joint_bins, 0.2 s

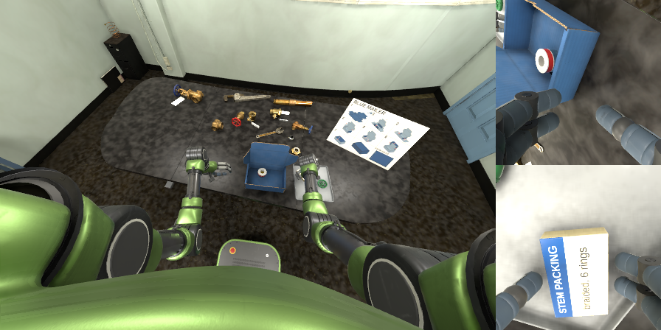R joints 1 17 62 -36 -56 -108, 610 -280 774, 8 5 -100, -55 83 0, 62, tips 0 -40 145, 12 39 147, -12 39 146. L joints 9 2 96 6 -96 -79, 512 180 877, 25 -68 -69, -24 65 -72, 30, tips 0 24 146, 12 -23 147, -12 -24 147. Torso joints 706. Base. Camera 100 9 1695, 50 6 -87, 13 -99 0

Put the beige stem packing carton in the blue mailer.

128 128 128 128 128 128 107 128 132 128 128 124 128 128 124 128 128 128 128 128 128 128 61 128 128 128 128 128 128 128 128 128 128 128 128 128
